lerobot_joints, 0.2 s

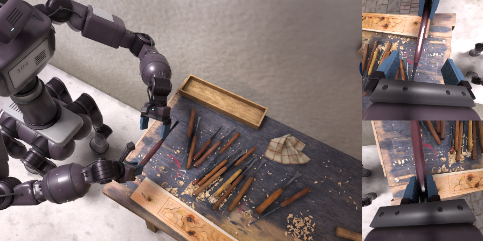R joints 63 43 -38 90 -105 61 -50, 736 -89 151, 28 62 -74, 95 -7 31, 20. L joints 63 39 -30 94 -105 70 -51, 717 64 201, 23 -66 -71, -95 1 -31, 94. Torso joints 177. Camera 1113 -437 1321, -25 45 -86, 86 51 2
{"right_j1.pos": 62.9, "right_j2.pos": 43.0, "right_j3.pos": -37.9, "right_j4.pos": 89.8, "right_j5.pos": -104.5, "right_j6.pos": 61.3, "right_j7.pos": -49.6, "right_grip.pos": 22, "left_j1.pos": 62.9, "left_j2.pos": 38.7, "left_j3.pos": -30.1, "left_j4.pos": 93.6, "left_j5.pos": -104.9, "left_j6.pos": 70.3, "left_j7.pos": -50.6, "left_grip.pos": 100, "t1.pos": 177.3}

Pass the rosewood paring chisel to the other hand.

{"right_j1.pos": 63.8, "right_j2.pos": 42.3, "right_j3.pos": -38.3, "right_j4.pos": 88.3, "right_j5.pos": -102.6, "right_j6.pos": 62.0, "right_j7.pos": -53.9, "right_grip.pos": 0, "left_j1.pos": 62.8, "left_j2.pos": 38.7, "left_j3.pos": -30.1, "left_j4.pos": 93.6, "left_j5.pos": -104.9, "left_j6.pos": 70.3, "left_j7.pos": -50.6, "left_grip.pos": 100, "t1.pos": 177.3}
